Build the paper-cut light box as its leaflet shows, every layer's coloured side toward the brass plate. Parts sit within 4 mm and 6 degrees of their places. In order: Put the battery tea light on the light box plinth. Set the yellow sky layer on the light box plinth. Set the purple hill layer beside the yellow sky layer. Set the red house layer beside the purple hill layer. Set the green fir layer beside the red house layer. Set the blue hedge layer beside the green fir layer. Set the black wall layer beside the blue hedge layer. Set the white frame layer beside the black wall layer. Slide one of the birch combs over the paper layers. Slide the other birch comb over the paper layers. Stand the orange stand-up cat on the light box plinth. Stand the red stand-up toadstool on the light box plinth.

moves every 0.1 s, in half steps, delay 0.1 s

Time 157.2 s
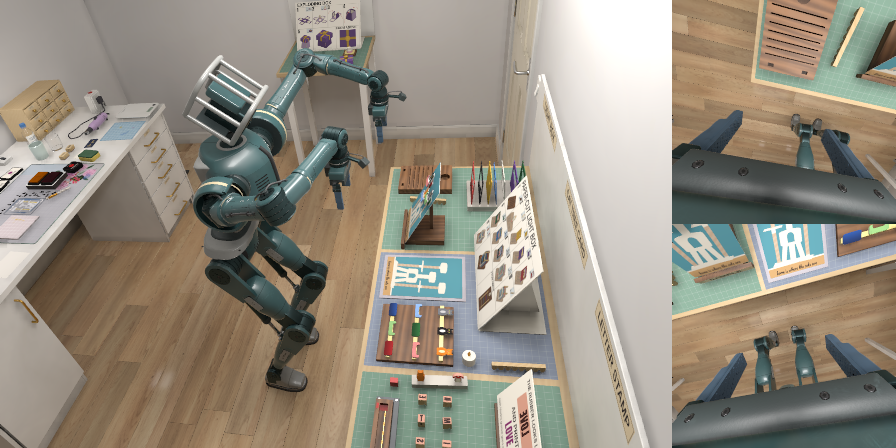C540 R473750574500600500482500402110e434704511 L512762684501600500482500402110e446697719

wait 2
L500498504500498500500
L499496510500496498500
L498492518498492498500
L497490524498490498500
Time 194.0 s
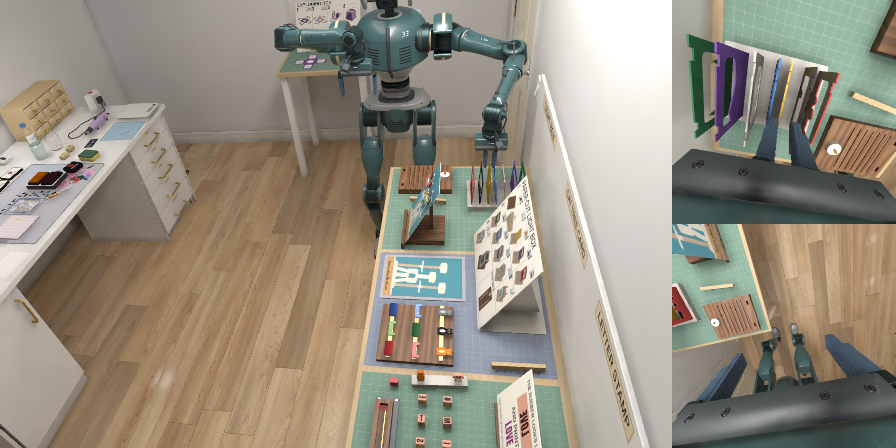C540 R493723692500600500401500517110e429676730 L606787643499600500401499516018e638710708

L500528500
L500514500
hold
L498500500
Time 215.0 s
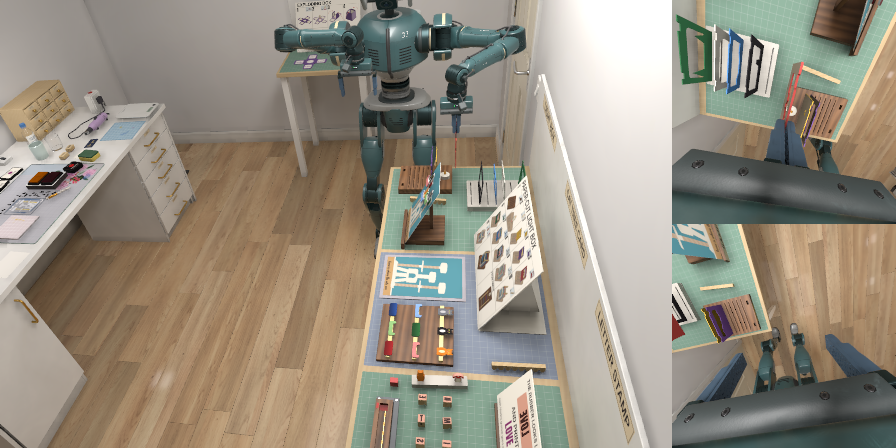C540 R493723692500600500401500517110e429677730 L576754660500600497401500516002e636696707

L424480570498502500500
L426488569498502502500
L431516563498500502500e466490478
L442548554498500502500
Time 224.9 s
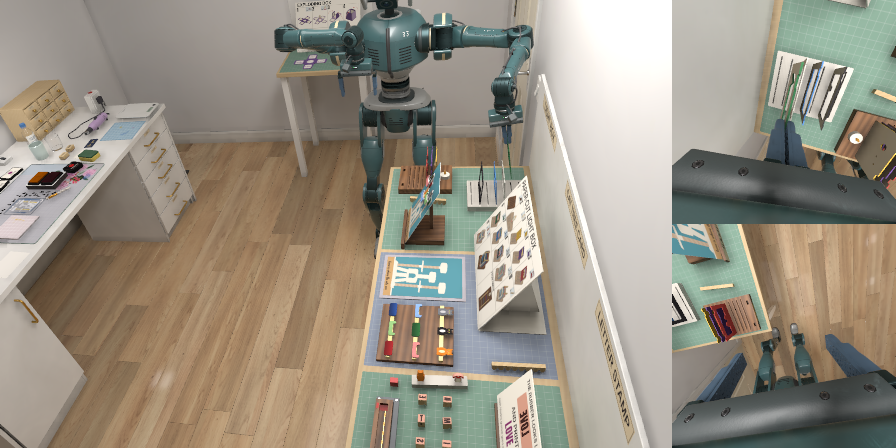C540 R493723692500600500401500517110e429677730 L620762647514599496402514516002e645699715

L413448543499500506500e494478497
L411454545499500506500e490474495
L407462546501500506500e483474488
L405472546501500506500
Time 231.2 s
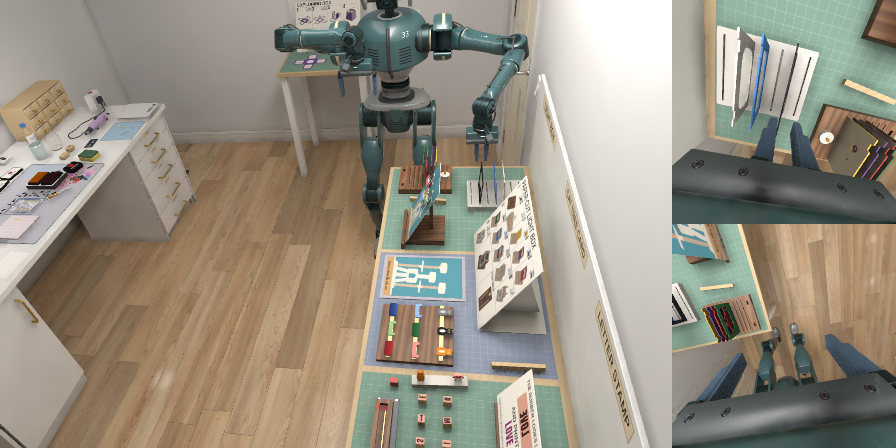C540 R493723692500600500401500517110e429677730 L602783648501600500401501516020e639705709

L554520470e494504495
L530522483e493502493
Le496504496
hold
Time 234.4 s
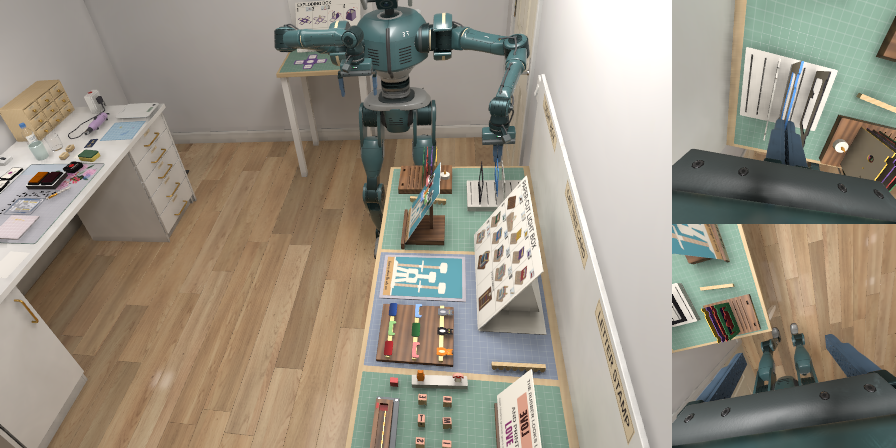C540 R493723692500600500401500517110e429677730 L613777642502600499401502516002e640704710

L459414524
L434434537
L418458548498500500500
L410472553
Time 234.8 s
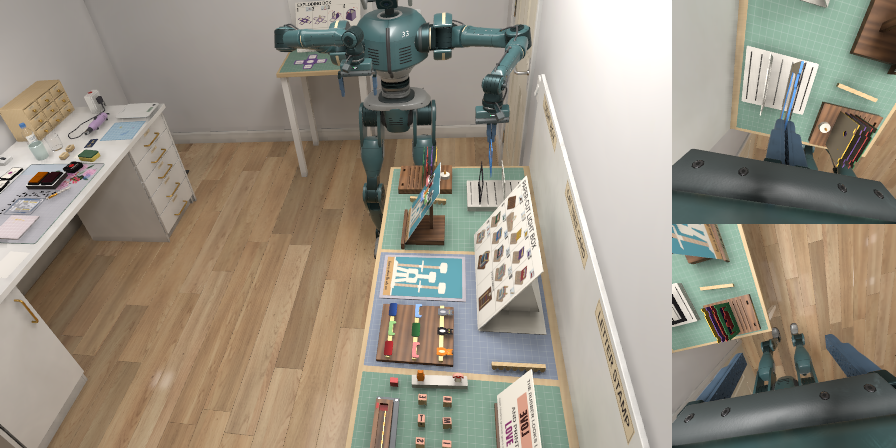C540 R493723692500600500401500517110e429677730 L605759647502600499401502516002e642697712

L408480554498502502500e489482493
L406484554e483480488
L408484554500500502500e478482484
L408484554500500502500e472482479
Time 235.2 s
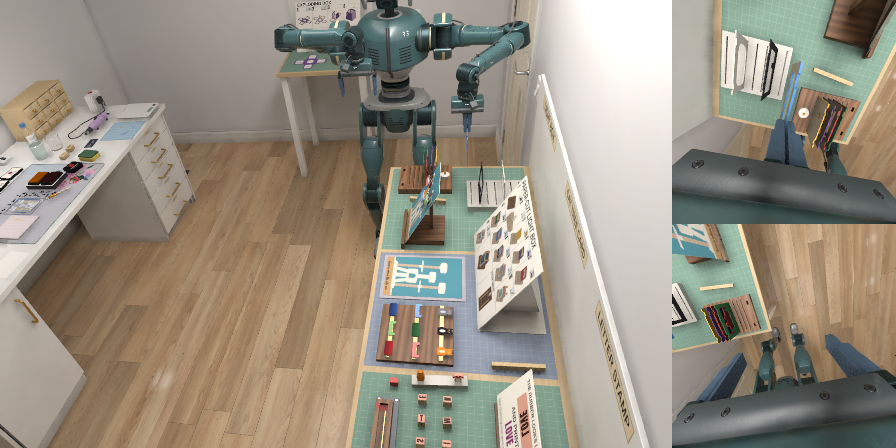C540 R493723692500600500401500517110e429677730 L585754659501600497401502517002e640694711

L408484554498500502500e466480476
L406484554498500502500e457478471
L406486554e449478468
L408494553500500502500e447482468
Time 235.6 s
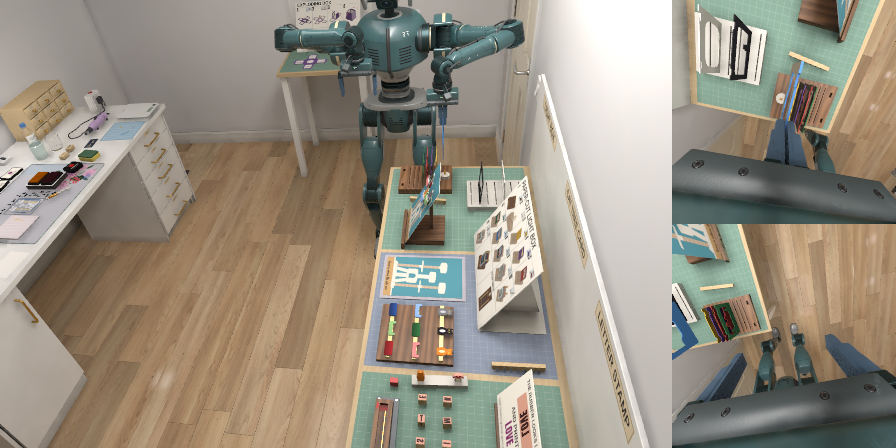C540 R493723692500600500401500517110e429677730 L565750671501600495401501516002e632689706

L416520549498500504500e445494468
L427550542e447508468
L453578529e459526471
L476598514e476540477
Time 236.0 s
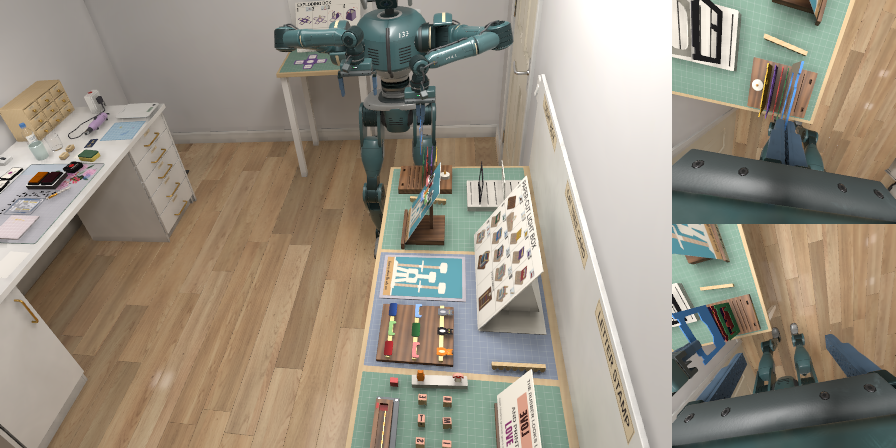C540 R493723692500600500401500517110e429677730 L547754681499600494401500516002e620688699

L494606503e486546482
L500602502
L500584500
L500564500
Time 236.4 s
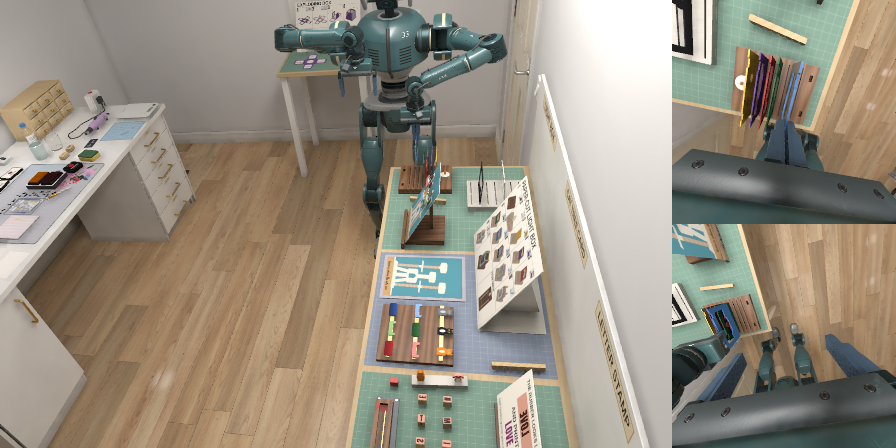C540 R493723692500600500401500517110e429677730 L544776683499600494401500516002e615697694

L500534500
L500512500
hold
hold
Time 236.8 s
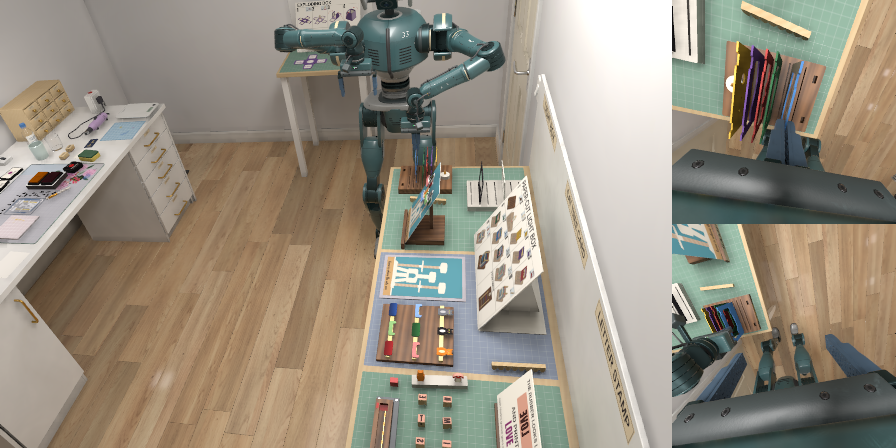C540 R493723692500600500401500517110e429677730 L544785683499600494401500516002e613702693

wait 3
L505506494
L507512491
L507514493
L502512496
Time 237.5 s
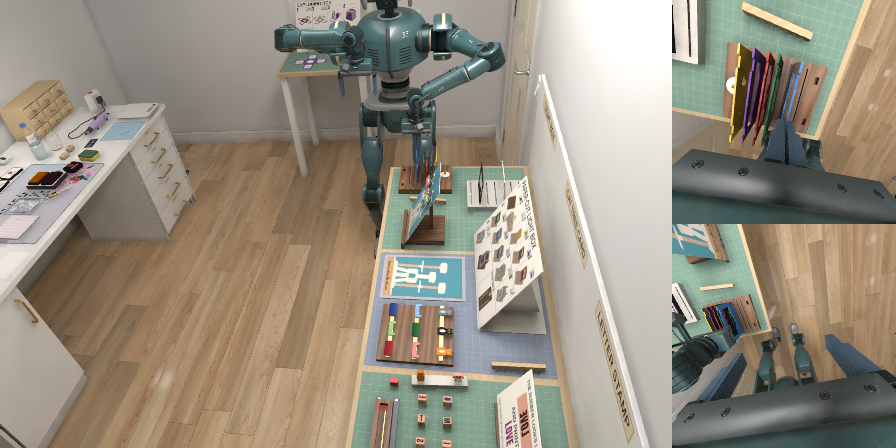C540 R493723692500600500401500517110e429677730 L544786682499600494401500516002e614703693

L500512500
L500512502
L500510504
L499506508
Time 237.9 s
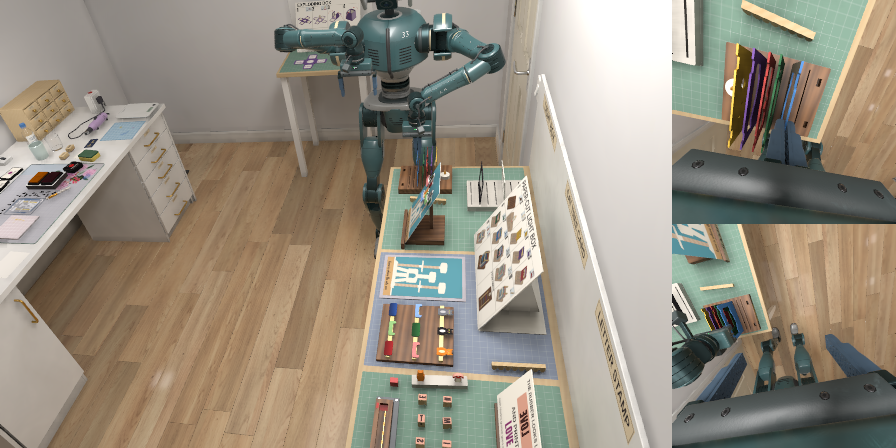C540 R493723692500600500401500517110e429677730 L545789682499600494401500516002e614704693

L501508506
L500512502
L501518494508500499500
L499518488512500499500
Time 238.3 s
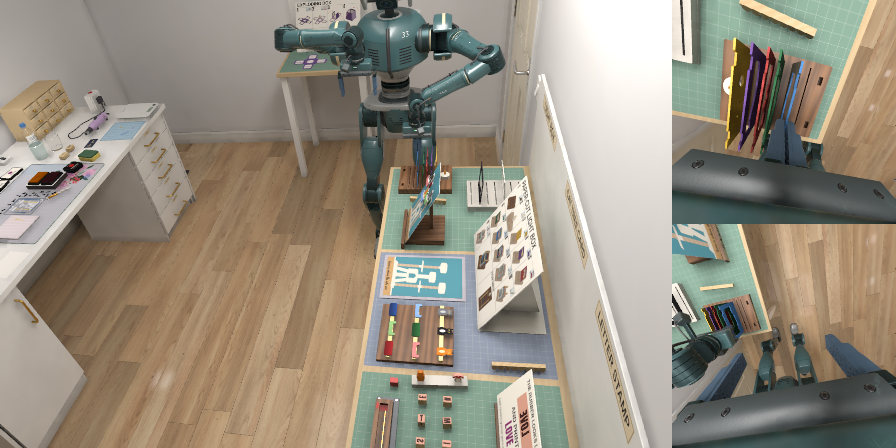C540 R493723692500600500401500517110e429677730 L545791683499600494401500516002e613706693

L499512490508500499500
hold
hold
L500502500
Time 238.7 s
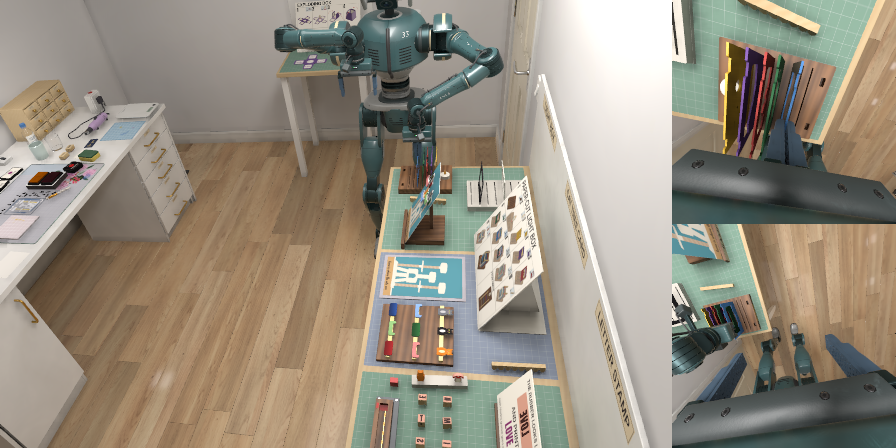C540 R493723692500600500401500517110e429677730 L545793681500600500401500516002e612707692

L500502500500500500510
L500502500500500500507
hold
hold
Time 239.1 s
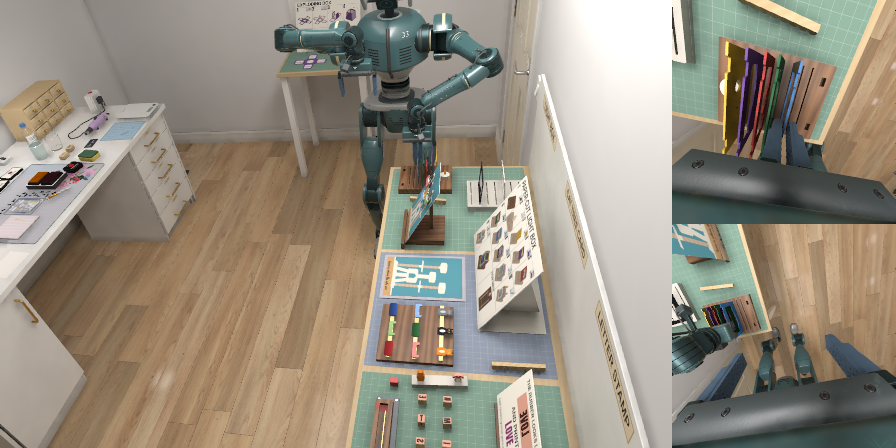C540 R493723692500600500401500517110e429677730 L545793681500600500401500516008e612708692

L500494500
L504466496e506474503
L513440489500500500518
L541440470
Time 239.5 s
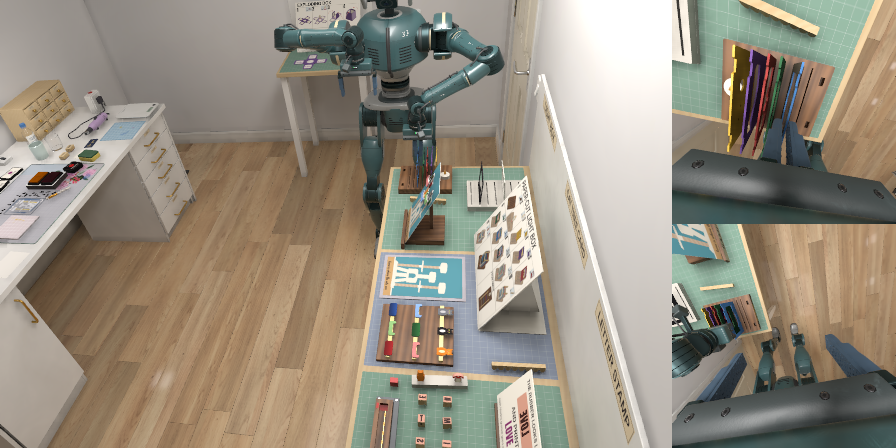C540 R493723692500600500401500517110e429676730 L545788680500600500401500517008e613706693

L571458453500500500500
L587478441
L593496438
L593504440
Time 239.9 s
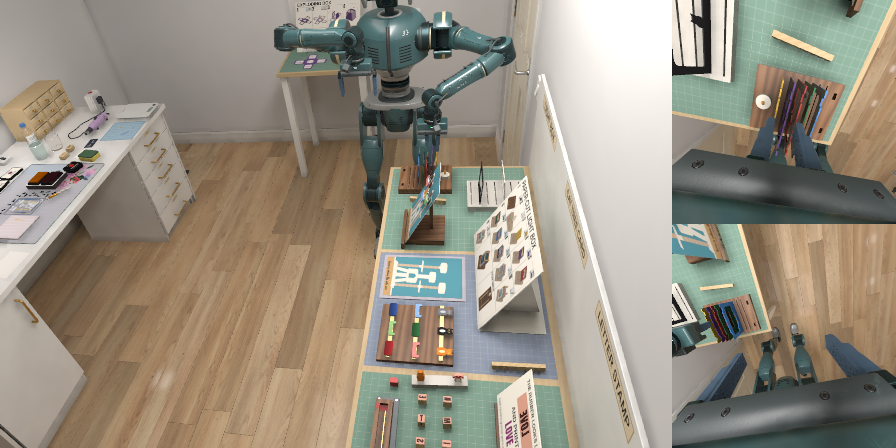C540 R493723692500600500401500517110e429676730 L561781670500600500401500517026e624701698

L593506438e537502526
L593506438e528500521
L593504438
L591504437
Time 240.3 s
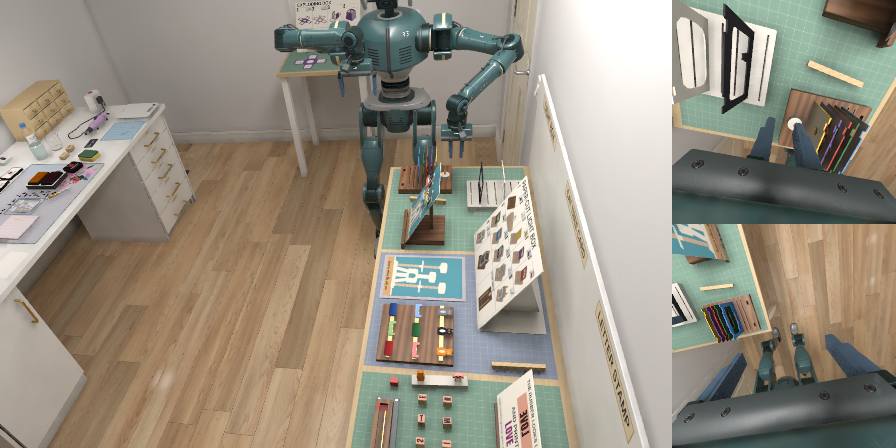C540 R493723692500600500401500517110e429677730 L581782657500600500401500517026e633702704

L587508441
L567516455
L545524471
L520518486
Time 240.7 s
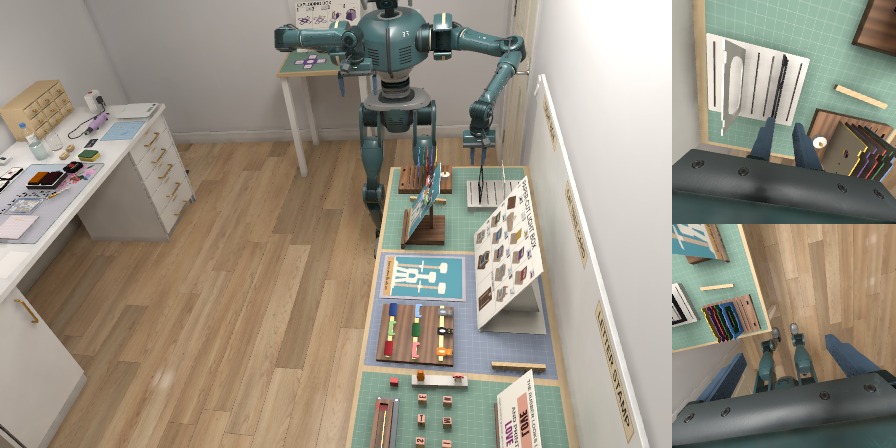C540 R493723692500600500401500517110e429677730 L597784646500600500401500516026e636705706

L504506496
L498500500500500500500
hold
L500500500
hold
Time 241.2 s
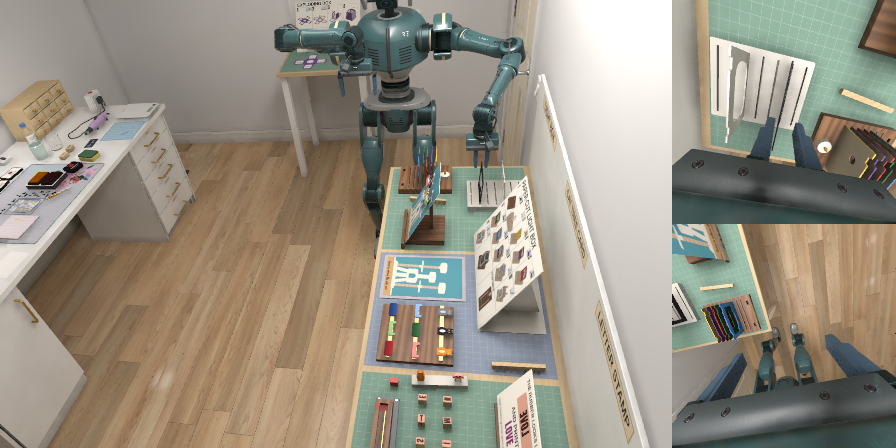C540 R493723692500600500401500517110e429677730 L599786645500600500401500516026e635706705

hold
L498514500
L498530500
L498534500502498500500
L500528500e491506491
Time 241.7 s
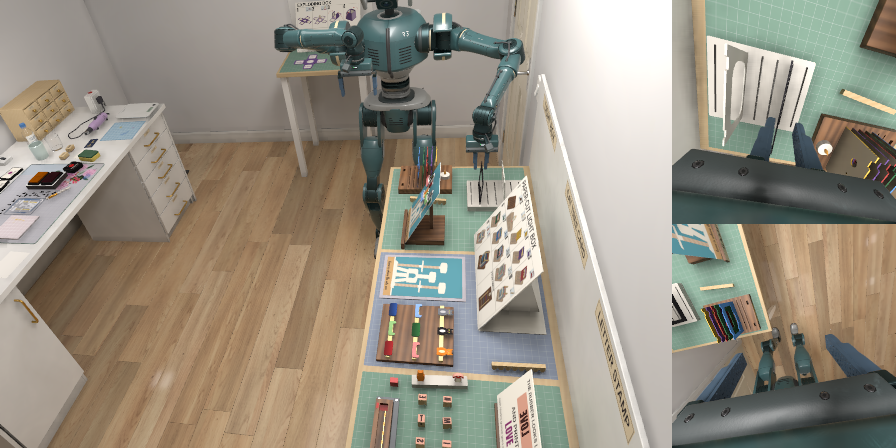C540 R493723692500600500401500517110e429677730 L599789645500600500401500516026e635708705

L500516500500500500500
hold
hold
L500500500500500500495
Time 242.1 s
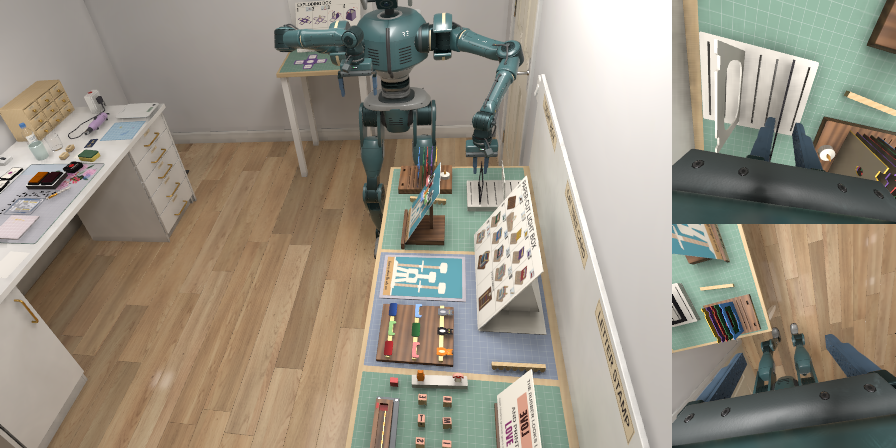C540 R493723692500600500401500517110e429677730 L599793645500600501401500516026e633709704

hold
L500500500500500500495
hold
L500500500500500500495
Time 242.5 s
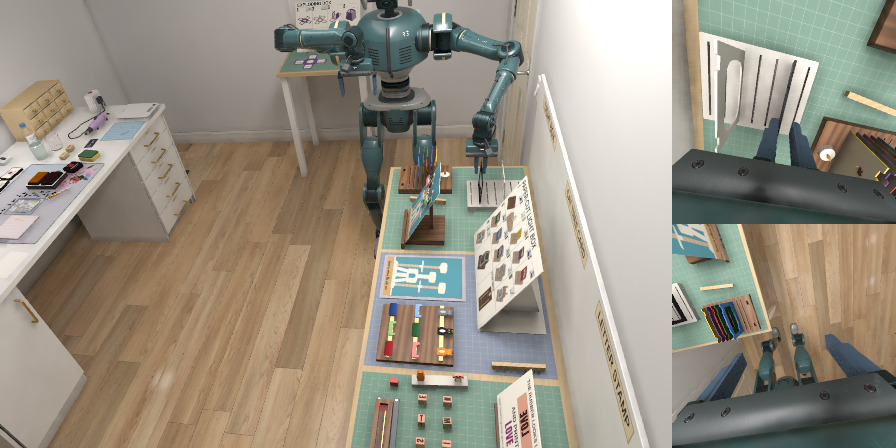C540 R493723692500600500401500517110e429677730 L599793645500600501401500516016e633709704

hold
L500500500500500500497
hold
L500500500500500500497
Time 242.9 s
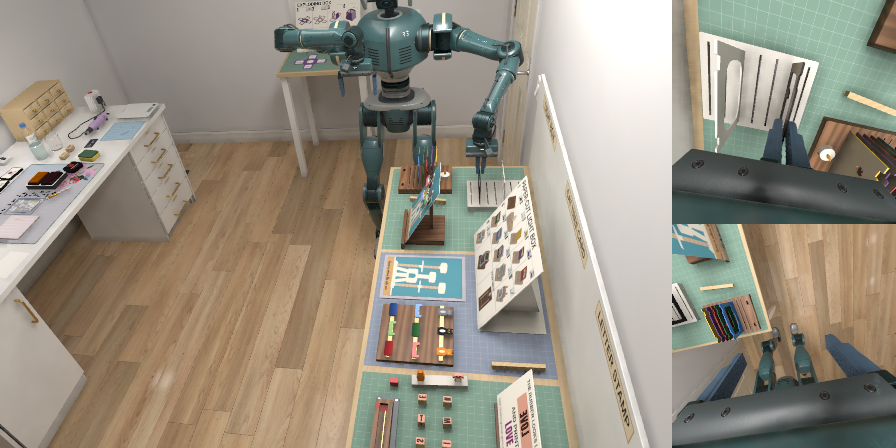C540 R493723692500600500401500517110e429677730 L599793645500600501401500516006e633709704

hold
hold
hold
L500474500
L498448502
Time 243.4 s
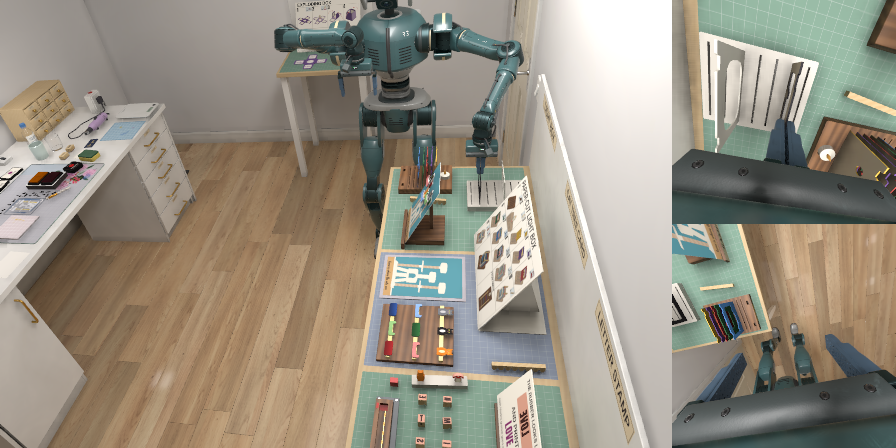C540 R493723692500600500401500517110e429677730 L599793645500600501401500516002e633709704

L481428512
L463426526498500500500
L441434540e505468507
L426446548498500500500e498470502
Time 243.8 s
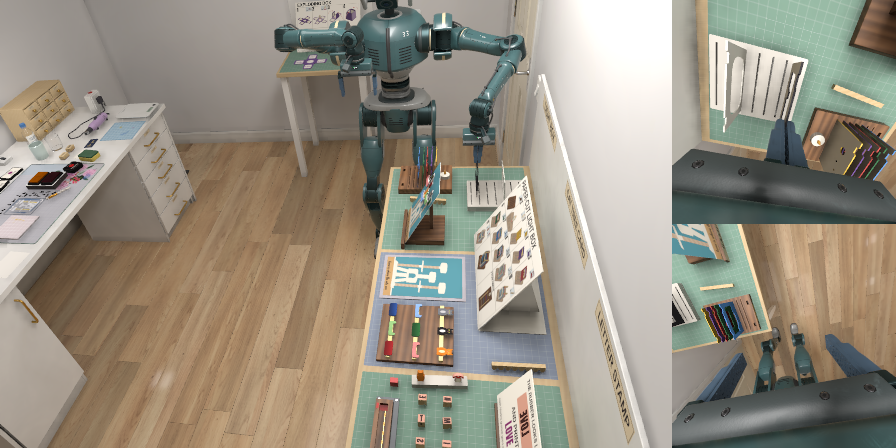C540 R493723692500600500401500517110e429677730 L594779647500600500401500516002e636703706

L418452554e488470495
L418452556498500500500e485472492
L416452553e481470490
L418454554498500502500
